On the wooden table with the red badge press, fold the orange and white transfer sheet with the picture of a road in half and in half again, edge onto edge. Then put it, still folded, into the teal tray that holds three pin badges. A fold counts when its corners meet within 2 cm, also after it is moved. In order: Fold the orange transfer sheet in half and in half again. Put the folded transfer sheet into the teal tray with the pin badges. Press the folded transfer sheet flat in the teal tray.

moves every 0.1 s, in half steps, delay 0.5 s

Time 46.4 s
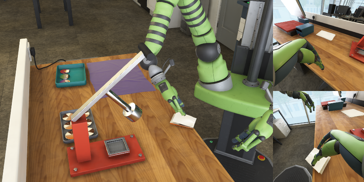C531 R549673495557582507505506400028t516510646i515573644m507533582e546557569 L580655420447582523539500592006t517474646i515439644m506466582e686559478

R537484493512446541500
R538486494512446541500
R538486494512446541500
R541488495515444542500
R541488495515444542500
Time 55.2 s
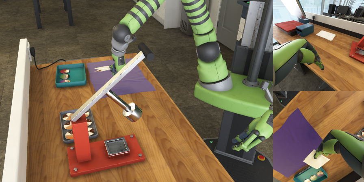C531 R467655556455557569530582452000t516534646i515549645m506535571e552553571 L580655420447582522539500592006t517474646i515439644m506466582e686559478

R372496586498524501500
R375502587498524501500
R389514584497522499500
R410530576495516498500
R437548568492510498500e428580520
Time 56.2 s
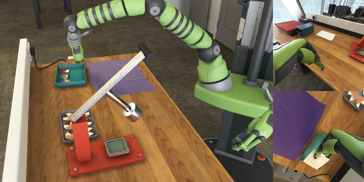C531 R422656588480560578515580442000t516534646i515549645m507535570e519580561 L580655420447582522539500592006t517474646i515439644m506466582e686559478

hold
hold
hold
hold
hold
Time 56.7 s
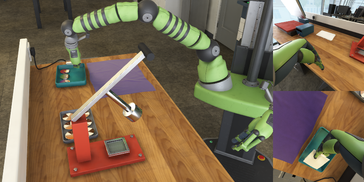C531 R418666595482564574515577437000t516534646i515549645m507535570e512588565 L580655420447582522539500592006t517474646i515439644m506466582e686559478

R504496500
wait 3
R504518502495500498500
R504538502490500499500
R502554503486500496500
R502556503485500497500
R502550503485500497500
R502542503485500497500
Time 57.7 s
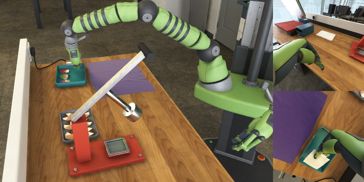C531 R418667595482564574515576437000t516534646i515549645m507535570e512588565 L580655420447582522539500592006t517474646i515439644m506466582e686559478

R502528503
hold
hold
hold
hold
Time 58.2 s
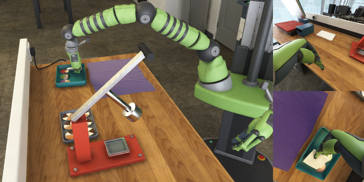C531 R418675595484570569516571432000t516534646i515549645m507535570e509591567 L580655420447582522539500592006t517474646i515439644m506466582e686559478

R503496505m500500497
R500492509497500499500t499505500i501495496m500500499
R501492511t499493501i501506498m500499506
R501492506496500500500t498485501i500514499
R504496495496500500500t498483500i500515500
R506496483496500500500i500510501m500500503
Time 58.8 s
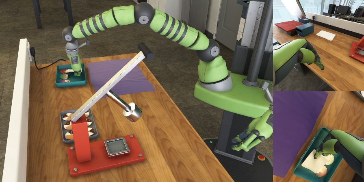C531 R418680595484573566517568429000t516534646i515549645m507535570e508592569 L580655420447582522539500592006t517474646i515439644m506466582e686559478

R510490473t499494500i500503501m500500503
R511478466t499497500
R513456465503500501500i500499500m501500503
R514434464505500502500
R528416468507500501500
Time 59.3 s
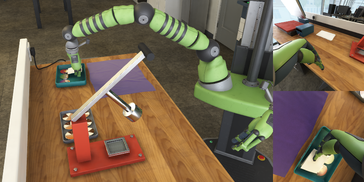C531 R418679596484575565517567427009t516523647i515561643m506533575e508592571 L580655420447582522539500592006t517474646i515439644m506466582e686559478

R541404470508500502500m500501502
R561396477511500503500e565422484
R576388480511500503500e579412490
R588384480513500502500m500501502
R589388482513500502500
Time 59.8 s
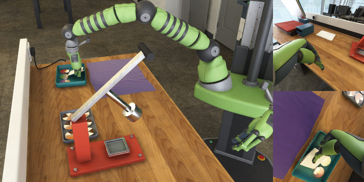C531 R419675590484575565517567427014t517519647i515564644m507531577e510589569 L580655420447582522539500592006t517474646i515439644m506466582e686559478

R567416488
R540450493m500501503
Rt499499499
hold
R505496502m500501503
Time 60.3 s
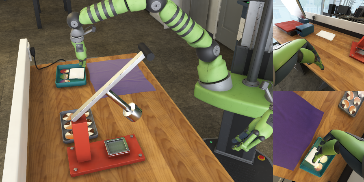C531 R429656585483570569516571432014t516519647i515564644m506532578e522575566 L580655420447582522539500592006t517474646i515439644m506466582e686559478

Rm500501502
Rm500501502
R498502505498500501500
R480522530487502498500
R459548558476502495500
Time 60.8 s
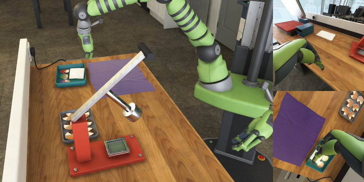C531 R437645584482567572516574435013t517520647i515564644m506532580e530567568 L580655420447582522539500592006t517474646i515439644m506466582e686559478

R440572585467504494500
R431584597461504492500
R426588601459504493500
R428588600459504493500m500501502
R440584589467502494500
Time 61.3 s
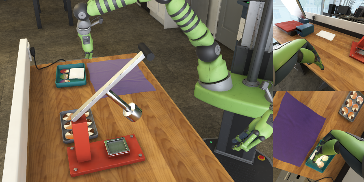C531 R436647585483569570516572433013t517520647i515564644m506533581e530567568 L580655420447582522539500592006t517474646i515439644m506466582e686559478

R454580572475502496500
R473576550483502498500t499497499
R485572531t499497498m500500501
R495562516496500500500
R500548509
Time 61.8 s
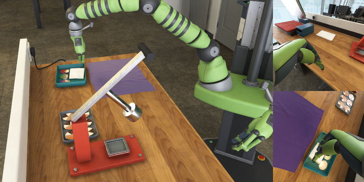C531 R423663601489584552517554417013t517520647i515564644m506534581e514582578 L580655420447582522539500592006t517474646i515439644m506466582e686559478

R502530503
R504512502
R503490501t498494499
R503468501
R505442493t498495499m501500500
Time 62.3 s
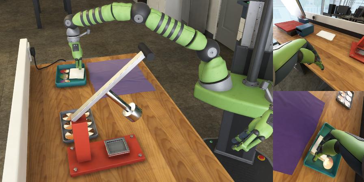C531 R418678609491589544517545412011t517523647i515564644m506534582e505596586 L580655420447582522539500592006t517474646i515439644m506466582e686559478

R509420483
R521408468t499497500m500500499e528452480
R533404454t498497500e539438471
R550404437
R558406428m500500501
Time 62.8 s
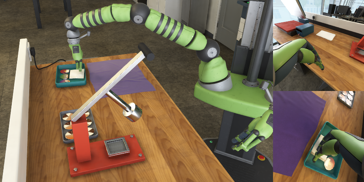C531 R418679609491589544518545412013t516521647i515564644m506534582e504597586 L580655420447582522539500592006t517474646i515439644m506466582e686559478

R566406421t499499499
R569408419
R571408418
R567412423
R551434444
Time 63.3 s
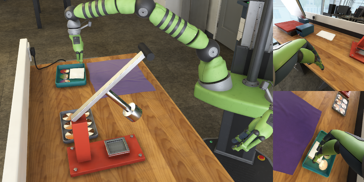C531 R423662602491589544518545413015t516519647i515564644m506533581e510588583 L580655420447582522539500592006t517474646i515439644m506466582e686559478

R532460468t499497499
hold
hold
hold
hold
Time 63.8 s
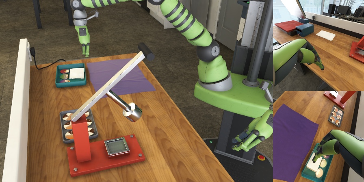C531 R435646587491589544517545413013t516521647i515564644m506533581e523572580 L580655420447582522539500592006t517474646i515439644m506466582e686559478

R480526514488498500500
R458558528476494498500
R438586544466492496500
R430600551459490496500m500501501
R432598550459490496500
R439596546459490496500t500497498
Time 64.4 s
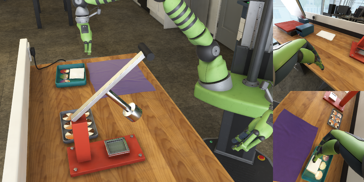C531 R437643584491589544518545412013t516521647i515564644m506533581e527568580 L580655420447582522539500592006t517474646i515439644m506466582e686559478

R453594536469492497500m500500501
R468594525t499496498
R483590514
R492582507
R499558503
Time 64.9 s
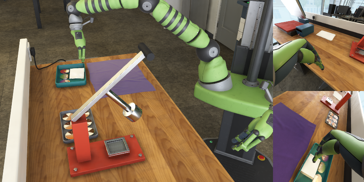C531 R426659590492597523523525406013t516521647i515564644m506534582e514582584 L580655420447582522539500592006t517474646i515439644m506466582e686559478

hold
R503512501
hold
hold
hold
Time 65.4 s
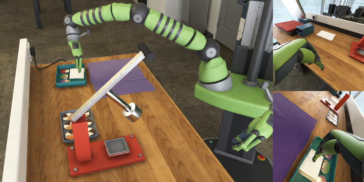C531 R420676593493599512526514404011t517523647i515564644m506534582e504598591 L580655420447582522539500592006t517474646i515439644m506466582e686559478

R502508499
R499518498
R499522498
R500520500
R502516499
R503514501t498494499
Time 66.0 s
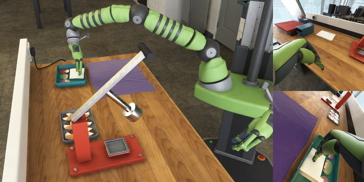C531 R420679593493599512526514404011t517523647i515564644m506534582e503600591 L580655420447582522539500592006t517474646i515439644m506466582e686559478

Rm501500500
R503504501
hold
Rt498497500m500500499
Ri500501500
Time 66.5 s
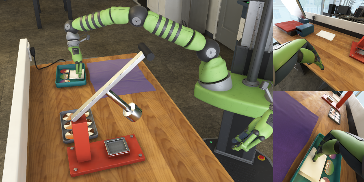C531 R420683593493599512526514405011t517523647i515564644m506534582e502601591 L580655420447582522539500592006t517474646i515439644m506466582e686559478

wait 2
R503502501i500502501
Ri499502501e498504492
R505492502
R508482502
R515480503i500503501
R523486503
R521500504i501499500
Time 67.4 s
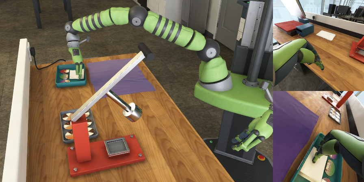C531 R420684593493599512526514404014t516519647i515563643m506533581e502602591 L580655420447582522539500592006t517474646i515439644m506466582e686559478

R515516503
R508518502
R503510501
R498492501
R491482500i499501500
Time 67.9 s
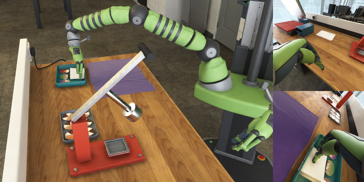C531 R421682593493599512526514404015t516519647i515566644m506533581e503599590 L580655420447582522539500592006t517474646i515439644m506466582e686559478

R476480498
R463484496
R468502495
R478516498
R493520499
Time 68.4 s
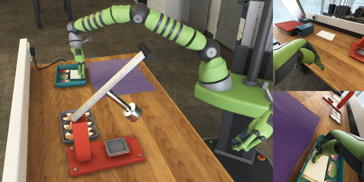C531 R422684593493599512526514404014t516519647i516563644m506533581e503598590 L580655420447582522539500592006t517474646i515439644m506466582e686559478

R500508500
R503478501
R503452501i500501501
R509424500
R519406494
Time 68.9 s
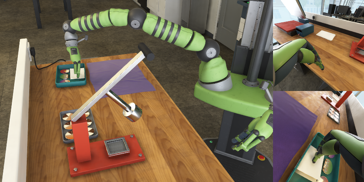C531 R417683592493599512526514405015t516519647i515564644m506533581e500605591 L580655420447582522539500592006t517474646i515439644m506466582e686559478

R537396488
R554392481
R567388476e562394479
R574386472
R577384470
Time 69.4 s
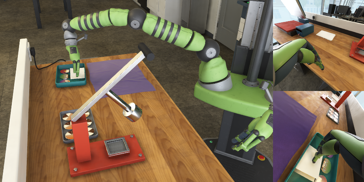C531 R417679592493599512526514404015t516519647i515564644m506533581e501604591 L580655420447582522539500592006t517474646i515439644m506466582e686559478

R574390472t499499499m500501500
R557418479
R535450489
Rt499497499m500500501
hold
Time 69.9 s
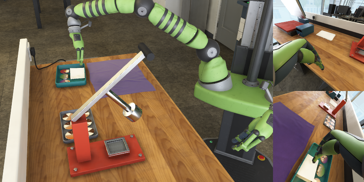C531 R425660589493599512526514405015t516519647i515564644m506533581e510587588 L580655420447582522539500592006t517474646i515439644m506466582e686559478

hold
hold
R486528512496504498500t499496499
R471560526493508492500t499490498i500506499
R454592537491512489500t499489498i500507499
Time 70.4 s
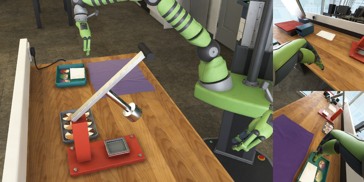C531 R435646585493599512526514404013t516521647i515564644m506534581e520575588 L580655420447582522539500592006t517474646i515439644m506466582e686559478

R448604543490514487500i500506500
R450600542490514487500
R457594538490514487500
R468588532
R481582522
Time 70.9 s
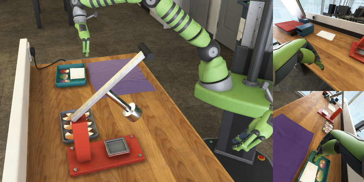C531 R433650587495599511524512404017t517519647i515567644m506533582e518577588 L580655420447582522539500592006t517474646i515439644m506466582e686559478

R492576514497502499500
R498564508
R503546505
hold
hold
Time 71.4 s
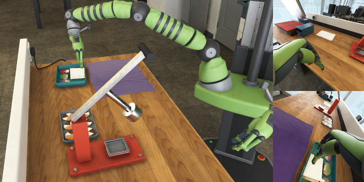C531 R424669593504600506517505402022t517516647i515572644m506533582e504597593 L580655420447582522539500592006t517474646i515439644m506466582e686559478

R503500501
hold
hold
R500506500499498503500
R495514498500494504500
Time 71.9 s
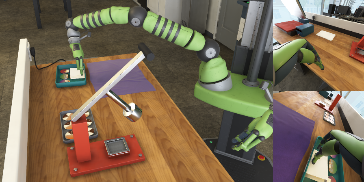C531 R423679595504600505517504401022t517516647i515572644m506533582e502603594 L580655420447582522539500592006t517474646i515439644m506466582e686559478

R495522498
R497524499
R500522500t498494499
R503520501
R503514501m500500499
R503508501m501500499
hold
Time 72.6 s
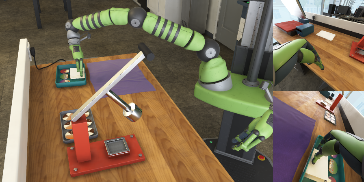C531 R422682595503600505519504402022t517516647i515572644m506533582e501604594 L580655420447582522539500592006t517474646i515439644m506466582e686559478

hold
R503494501t498496500
R501482502
R498472501499502503500t497496499
R491464500498506505500
R486468499498510505500t498499500
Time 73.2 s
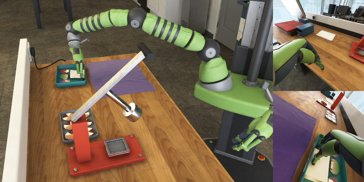C531 R422684594502600505519504402025t516512646i515571644m507533582e500606594 L580655420447582522539500592006t517474646i515439644m506466582e686559478

R482478496499512507500t499500500e500498496
R485486497e499502494
Re499502494
hold
hold
R503498501
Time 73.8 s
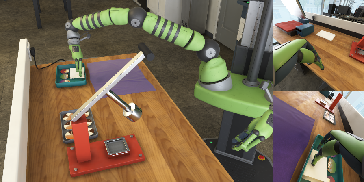C531 R421681594501600504517504402027t516510646i515572644m507533582e501604595 L580655420447582522539500592006t517474646i515439644m506466582e686559478

hold
R504500502498500501500
R500506509496500500500
R500514516
R500522516
R500526512
R501528506
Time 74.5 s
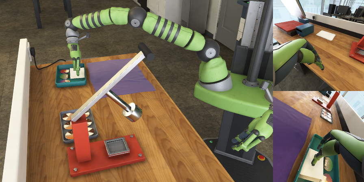C531 R419679594499600504513505401027t516511646i515572644m507533582e501604594 L580655420447582522539500592006t517474646i515439644m506466582e686559478

R502526503
R503518501
hold
hold
Rt498500500
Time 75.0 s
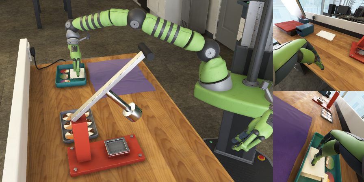C531 R418682596499600503513503401027t516511646i515572644m507533582e500607596 L580655420447582522539500592006t517474646i515439644m506466582e686559478

R504512502497500499500t497500500
hold
hold
hold
R503498501t497500500
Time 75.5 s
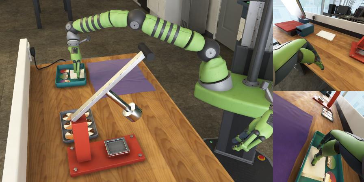C531 R418684596498600503513503401027t516510646i515571644m507533582e500608596 L580655420447582522539500592006t517474646i515439644m506466582e686559478

R501486502
R498474501498504501500t496499500
R493464499498508504500
R488464495501514506500t498499500
R485474494502516508500t499499500
R488486495
R493492499503508505500t499499500
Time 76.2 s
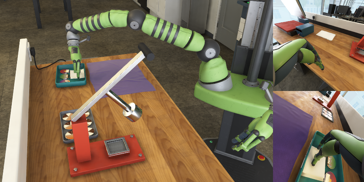C531 R418684596499600503513503401027t516511646i515572644m507533582e500608596 L580655420447582522539500592006t517474646i515439644m506466582e686559478

hold
hold
hold
hold
R501506502
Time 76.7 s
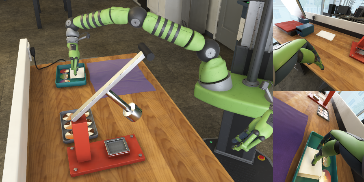C531 R415679595496600503505504400027t516511647i515572644m506533582e501604595 L580655420447582522539500592006t517474646i515439644m506466582e686559478

R499514503501502502500
R500522504
R500524504
R502526503
R503526501
R503518501
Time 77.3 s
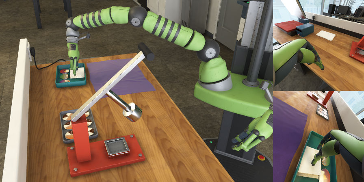C531 R415680595495600504504504400026t516511647i515572644m507533582e502603595 L580655420447582522539500592006t517474646i515439644m506466582e686559478

hold
hold
Rt498500499
R503510501500500500500
hold
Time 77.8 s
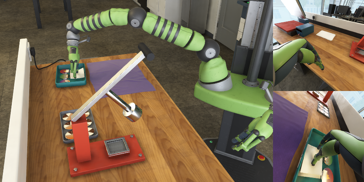C531 R414684596494600505503505400026t516510647i515571644m507533582e501605595 L580655420447582522539500592006t517474646i515439644m506466582e686559478

hold
Rt497500500
R503506501
R503496501i501502501
R501484502
R498472501500504504500
R492464498500508509500
R488466495501512513500t499499500
R485476494501514513500i499499500
R488486495
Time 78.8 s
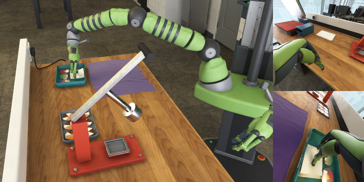C531 R414684596494600504503504400027t516510646i515571643m507533582e501605595 L580655420447582522539500592006t517474646i515439644m506466582e686559478

R494492497499506507500
hold
hold
hold
hold
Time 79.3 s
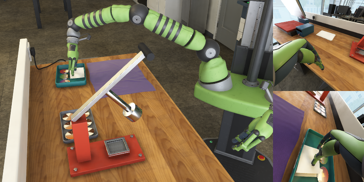C531 R412680595489599505497505400027t516511646i515572644m507533582e503600595 L580655420447582522539500592006t517474646i515439644m506466582e686559478

R500504500501502502500
R499512498500504504500
R496520498e496506489
R496526498
R497528499
R500526500
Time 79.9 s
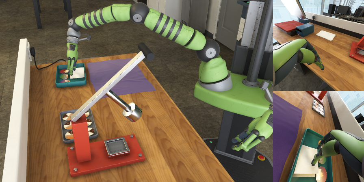C531 R411679595487599505495504400027t516511646i515572644m507533582e504599594 L580655420447582522539500592006t517474646i515439644m506466582e686559478

R502518499
Rt499500500
R503510501i500501500
Rt498500500
hold
